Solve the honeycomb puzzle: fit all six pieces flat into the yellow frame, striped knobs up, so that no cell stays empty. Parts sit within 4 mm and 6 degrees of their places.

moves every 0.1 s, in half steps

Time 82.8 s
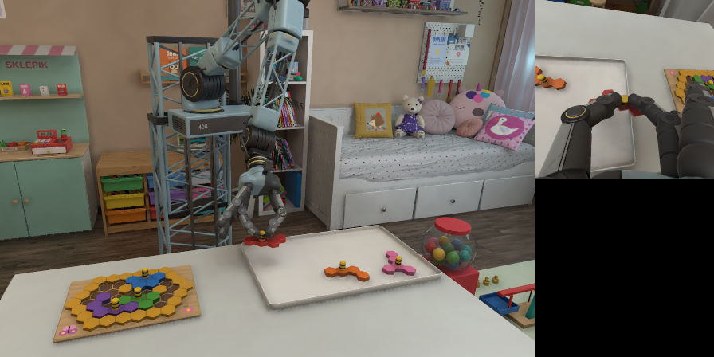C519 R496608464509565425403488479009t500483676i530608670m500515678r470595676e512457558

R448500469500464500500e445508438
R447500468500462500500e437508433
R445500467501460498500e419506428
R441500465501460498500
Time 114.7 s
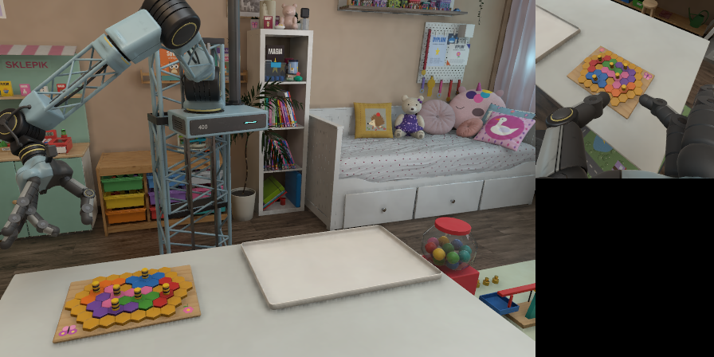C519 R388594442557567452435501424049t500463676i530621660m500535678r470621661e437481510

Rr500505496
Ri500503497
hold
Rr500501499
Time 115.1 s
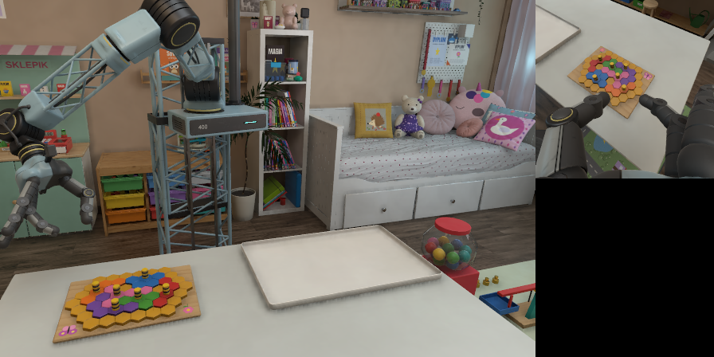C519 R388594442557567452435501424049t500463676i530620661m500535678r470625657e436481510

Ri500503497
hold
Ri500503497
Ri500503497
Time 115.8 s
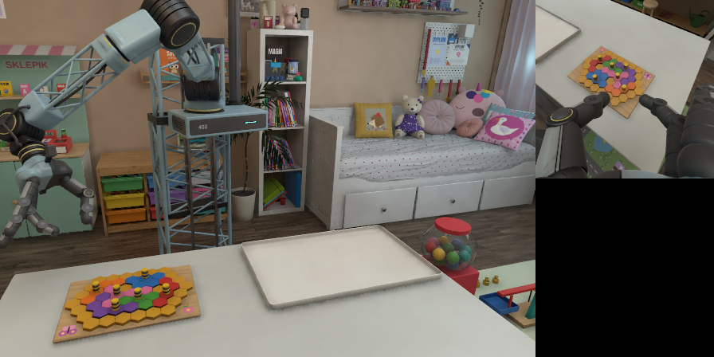C519 R388594442557567452435501424049t500463676i530617663m500535678r470625657e436481510

hold
hold
hold
Ri500506495
hold
hold
Ri500505496
Ri500505496
Ri500505496
Ri500504496
done
